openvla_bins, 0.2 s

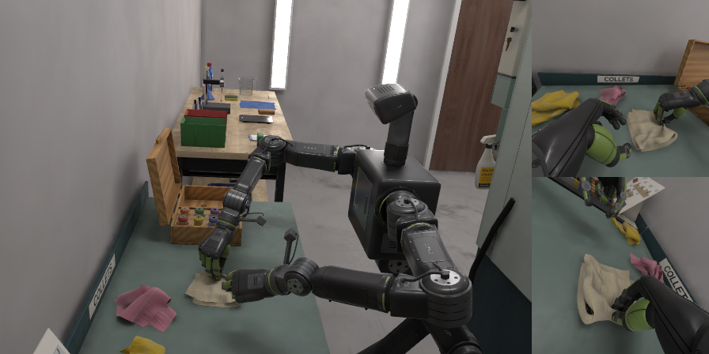R -144 288 1409, -9 94 32, -47 24 -85, 0, tips 15 39 125, 23 50 125, 6 49 126, -10 40 61, -21 40 54. L -56 274 1208, -16 41 90, 99 8 15, 32, tips 15 -23 124, 24 -71 125, 6 -70 125, -10 -41 66, -21 -40 59. Base. Camera 792, 7 -94 -35

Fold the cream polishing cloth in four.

128 123 126 126 129 129 0 128 128 128 128 128 128 128 128 128 128 129 127 128 128 127 128 128 128 128 128 128 87 128 128 128 128 128 128 128 128 128 128 128 128 128 128 128 128 128 128
